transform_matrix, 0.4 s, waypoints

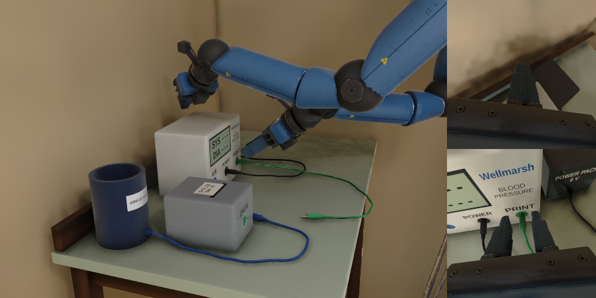R 588 4 75, 82 -1 -58, 0 -100 1, 32. L 767 2 189, 62 -52 -59, -64 -77 0, 0. Base. Camera 251 1019 421, 36 -88 -31, -93 -36 -4
right matrix: 0.579 -0.004 0.815 0.588 0.007 -1.000 -0.010 0.004 0.815 0.012 -0.579 0.075; gripper: 0.032
left matrix: 0.451 -0.641 0.621 0.767 -0.377 -0.767 -0.519 0.002 0.809 0.000 -0.587 0.189; gripper: 0.000
base: 0.000 0.000 0.000

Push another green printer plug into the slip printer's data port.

right matrix: 0.578 -0.004 0.816 0.573 0.007 -1.000 -0.010 0.005 0.816 0.011 -0.578 0.121; gripper: 0.046
left matrix: 0.450 -0.641 0.621 0.767 -0.377 -0.767 -0.519 0.003 0.809 -0.001 -0.587 0.235
